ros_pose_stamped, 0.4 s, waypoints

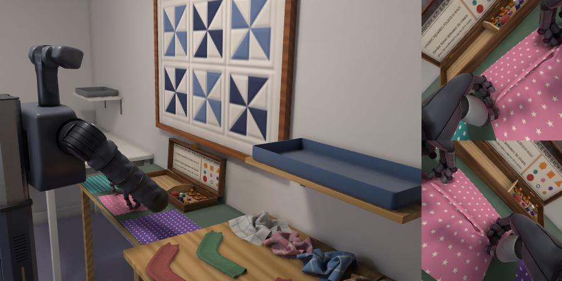R 391 39 15, -1 0 -100, 100 1 -1, 11, tips 14 41 124, 23 73 125, 6 60 125, -10 40 66, -21 39 59. L 435 227 14, 0 1 -100, -94 33 0, 22, tips 14 -34 124, 24 -82 125, 6 -59 125, -10 -40 66, -21 -39 60. Base. Camera -485 -1408 705, 66 71 -23, 74 -68 1
right_pose: {position: {x: 0.3907, y: 0.0392, z: 0.0146}, orientation: {x: -0.705, y: -0.709, z: 0.001, w: 0.003}}
right_gripper: {position: 0.0107}
right_thumb: {thumb_x: 0.0141, thumb_y: 0.0411, thumb_z: 0.1241}
right_index: {index_x: 0.0233, index_y: 0.0735, index_z: 0.1250}
right_middle: {middle_x: 0.0064, middle_y: 0.0600, middle_z: 0.1251}
right_ring: {ring_x: -0.0098, ring_y: 0.0403, ring_z: 0.0662}
right_little: {little_x: -0.0212, little_y: 0.0391, little_z: 0.0594}
left_pose: {position: {x: 0.4352, y: 0.2268, z: 0.0142}, orientation: {x: -0.577, y: 0.816, z: 0.003, w: 0.003}}
left_gripper: {position: 0.0221}
left_thumb: {thumb_x: 0.0136, thumb_y: -0.0336, thumb_z: 0.1236}
left_index: {index_x: 0.0235, index_y: -0.0823, index_z: 0.1249}
left_middle: {middle_x: 0.0065, middle_y: -0.0592, middle_z: 0.1250}
left_ring: {ring_x: -0.0098, ring_y: -0.0401, ring_z: 0.0660}
left_little: {little_x: -0.0210, little_y: -0.0388, little_z: 0.0595}
base: {forward: 0.0000, left: 0.0000, turn_left: 0.000}

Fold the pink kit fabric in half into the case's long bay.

right_pose: {position: {x: 0.3891, y: 0.0399, z: 0.0106}, orientation: {x: -0.704, y: -0.710, z: 0.005, w: 0.006}}
right_gripper: {position: 0.0067}
right_thumb: {thumb_x: 0.0148, thumb_y: 0.0461, thumb_z: 0.1243}
right_index: {index_x: 0.0233, index_y: 0.0745, index_z: 0.1250}
right_middle: {middle_x: 0.0064, middle_y: 0.0600, middle_z: 0.1253}
right_ring: {ring_x: -0.0098, ring_y: 0.0398, ring_z: 0.0658}
right_little: {little_x: -0.0209, little_y: 0.0390, little_z: 0.0594}
left_pose: {position: {x: 0.4264, y: 0.2265, z: 0.0091}, orientation: {x: -0.578, y: 0.816, z: 0.006, w: -0.002}}
left_gripper: {position: 0.0199}
left_thumb: {thumb_x: 0.0146, thumb_y: -0.0365, thumb_z: 0.1245}
left_index: {index_x: 0.0236, index_y: -0.0814, index_z: 0.1248}
left_middle: {middle_x: 0.0060, middle_y: -0.0605, middle_z: 0.1252}
left_ring: {ring_x: -0.0099, ring_y: -0.0399, ring_z: 0.0659}
left_little: {little_x: -0.0207, little_y: -0.0387, little_z: 0.0596}
